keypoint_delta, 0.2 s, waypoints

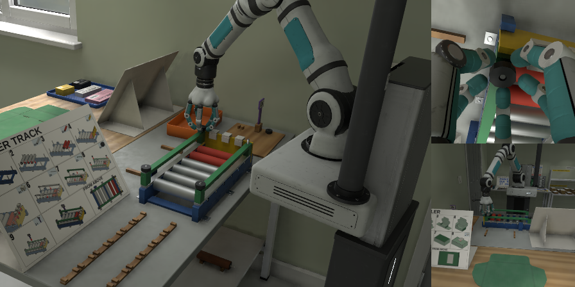R -3 634 1507, 0 100 0, 39 0 -92, 36, tips 0 -26 147, 25 -8 146, 15 21 146, -16 21 147, -25 -8 146. Base. Camera 756, 3 42 91, 100 -7 0

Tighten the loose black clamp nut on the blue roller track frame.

R500500500507500491493500509t500507500i495502500m496496500r504495500l506501500 B500500500
